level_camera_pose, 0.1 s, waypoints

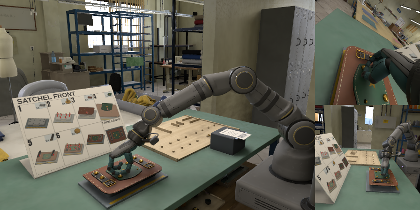R -124 405 700, -3 98 -18, -97 -7 -24, 0, tips 15 33 90, 16 47 92, 5 36 63. Base. Camera 450, 0 24 97, 100 1 0
R469601425497598482403493476000t500500500i500500500m500500500 B500500500

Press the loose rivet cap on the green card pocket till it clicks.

R469603425498598482403493475000t500499501m500501499 B500499500
